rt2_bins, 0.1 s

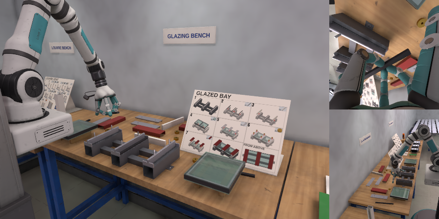R 489 44 141, 0 -29 -96, 91 -39 12, 11, tips 0 -13 132, 114 -38 127, 8 11 132, -8 11 132, -107 -35 134. Base. Camera -314 -810 512, 80 52 -30, 54 -84 -2

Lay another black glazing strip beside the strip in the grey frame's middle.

0 117 120 128 122 142 160 255 128 128 128 128 128 128 128 128 128 128 128 128 128 128 128 128 128 128
